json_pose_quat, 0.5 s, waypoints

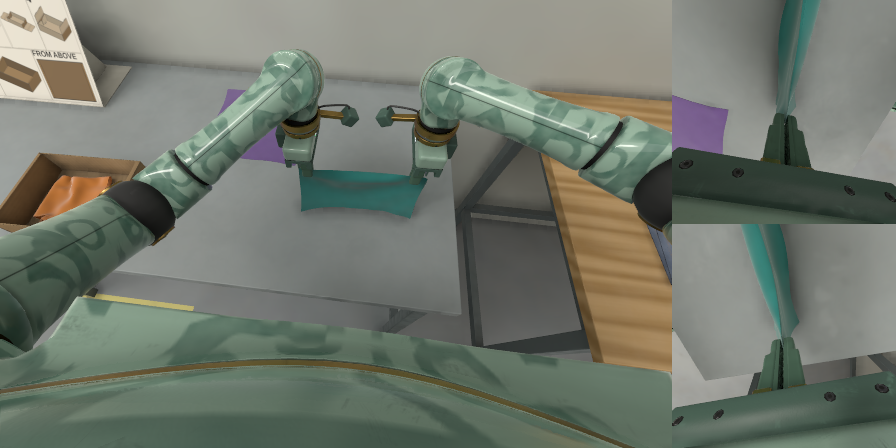R 488 -112 912, -2 0 -100, 100 2 -2, 2. L 481 111 913, 0 -1 -100, -100 0 0, 2. Base. Head 7 63. Camera 114 7 1400, 45 5 -89, 12 -99 0
{"right": {"position": [0.488, -0.112, 0.912], "rotation": [0.004, -0.701, -0.713, 0.007], "gripper": 0.002}, "left": {"position": [0.481, 0.111, 0.913], "rotation": [0.001, 0.709, -0.705, 0.004], "gripper": 0.002}, "base": [0.000, 0.000, 0.000], "head": [0.120, 1.099]}

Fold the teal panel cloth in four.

{"right": {"position": [0.514, -0.111, 0.938], "rotation": [0.004, -0.700, -0.714, 0.004], "gripper": 0.000}, "left": {"position": [0.509, 0.113, 0.939], "rotation": [-0.007, 0.709, -0.705, 0.011], "gripper": 0.000}}
